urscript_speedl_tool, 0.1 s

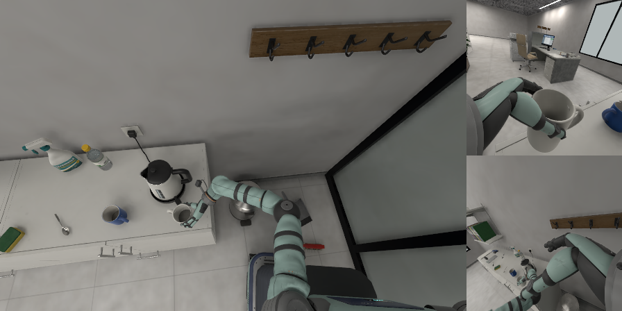R 474 320 154, -83 47 -31, -33 4 94, 81, tips 13 -10 103, 18 89 104, 3 90 105. L -165 960 186, -81 59 0, 0 0 100, 72, tips 12 3 105, 18 -82 106, 3 -80 106. Camera 1139, 4 90 44, 100 -4 0

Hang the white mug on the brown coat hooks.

speedl(in_tool([0.021, 0.000, -0.012, 0.00, 0.00, 0.00]), a=5) # right
rq_move(0) # right
set_thumb([0.000, 0.000, 0.000]) # right
set_index([0.000, 0.000, 0.000]) # right
set_middle([0.000, 0.000, 0.000]) # right
speedl(in_tool([0.018, 0.000, -0.015, 0.00, 0.00, 0.00]), a=5) # left
rq_move(75) # left
set_thumb([0.000, 0.000, 0.000]) # left
set_index([0.000, 0.000, 0.000]) # left
set_middle([0.000, 0.000, 0.000]) # left
